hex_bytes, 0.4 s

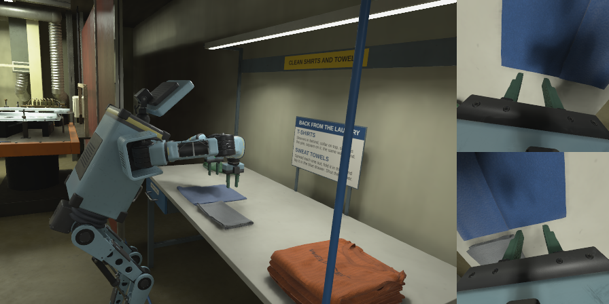R 50 515 1641, 1 100 1, 89 -1 46, 40. L -63 512 1860, 1 100 1, -89 2 -45, 40. Base. Camera 1404, 1 20 98, 100 -6 0

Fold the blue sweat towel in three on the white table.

7F885C82C800800800A2A7FB7B2838800800800A30800800800
